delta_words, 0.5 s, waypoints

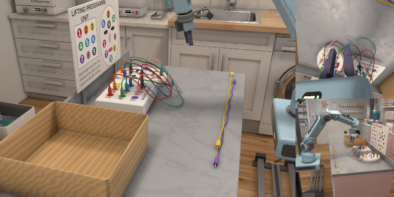R 167 339 1201, 24 97 6, 25 0 -97, 20. Base. Camera 554, 0 44 90, 100 0 0

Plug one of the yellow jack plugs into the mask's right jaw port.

R right 99 down 18 away 73 tipaway 1 cw 36 tipleft 15 close 1
